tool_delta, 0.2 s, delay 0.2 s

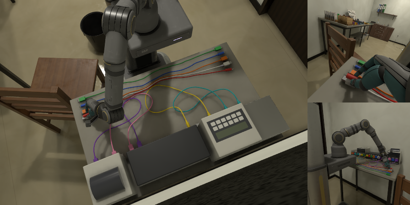R -328 941 305, -48 85 -22, -42 -1 91, 2, tips 13 29 104, 13 49 105, 6 37 56. Base. Camera 974, -5 94 35, 100 5 0

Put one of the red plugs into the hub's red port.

R497501505502500497499t500504499i500496499m500500500 B500500500
